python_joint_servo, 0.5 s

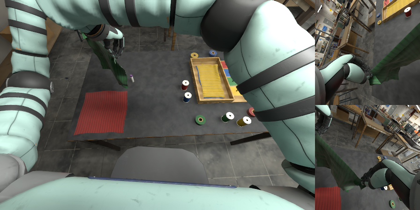R joints 118 4 -76 66 117 -120 166, 478 177 298, -1 23 -97, 79 -60 -15, 0, tips 13 33 105, 18 40 105, 3 38 105. L joints 63 42 -1 81 96 -131 23, 608 325 297, -1 23 -97, -79 60 15, 0, tips 14 -40 102, 17 -49 104, 3 -41 105. Torso joints 220. Base. Camera 143 6 582, 44 3 -90, 5 -100 -1
right.servo_j([2.052, 0.073, -1.331, 1.151, 2.038, -2.091, 2.905])
right.gripper.move(0.000)
right.move_thumb(0.013, 0.033, 0.105)
right.move_index(0.018, 0.040, 0.105)
right.move_middle(0.003, 0.038, 0.105)
left.servo_j([1.098, 0.740, -0.021, 1.412, 1.675, -2.282, 0.398])
left.gripper.move(0.000)
left.move_thumb(0.014, -0.040, 0.102)
left.move_index(0.017, -0.049, 0.104)
left.move_middle(0.003, -0.041, 0.105)
torso.move(0.220)
base.move(0.000, 0.000, 0.000)

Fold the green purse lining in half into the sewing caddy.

right.servo_j([2.062, 0.031, -1.332, 1.089, 2.030, -2.081, 2.913])
right.move_thumb(0.018, 0.069, 0.083)
right.move_index(0.014, 0.016, 0.089)
right.move_middle(0.005, 0.026, 0.097)
left.servo_j([1.113, 0.737, -0.013, 1.367, 1.656, -2.269, 0.327])
left.move_thumb(0.018, -0.066, 0.085)
left.move_index(0.017, -0.029, 0.094)
left.move_middle(0.005, -0.029, 0.098)
